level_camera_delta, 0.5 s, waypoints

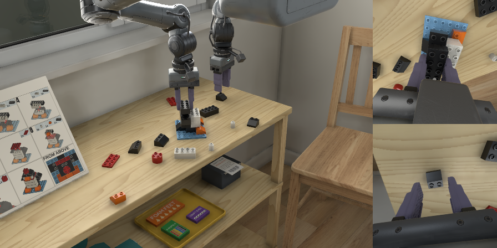R 116 662 1557, -1 100 0, -58 -1 -82, 46. L -23 625 1318, 1 100 -1, 100 -1 7, 30. Base. Camera 719, -1 47 88, 100 3 0

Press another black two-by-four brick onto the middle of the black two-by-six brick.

R500500500 L500508500500499500470 B500500500
